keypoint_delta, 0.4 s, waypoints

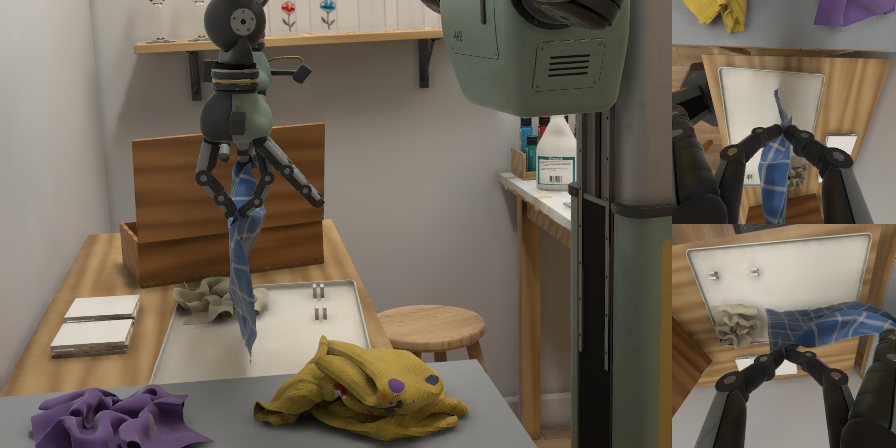R -144 226 1531, -7 100 -1, 5 0 -100, 0, tips 0 -8 144, 23 101 131, 0 9 146, -23 101 131. L -140 268 1344, -5 100 -1, -100 -5 -4, 0, tips 0 9 144, 23 -103 129, 0 -9 146, -23 -101 131. Base. Camera 511, -1 22 98, 100 5 0

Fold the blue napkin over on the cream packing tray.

R454502498468495498468495498t500502499i500500500m500496499r500503497 L454502497469495499469500499t500498499i500500500m500504498r500498498 B500500500
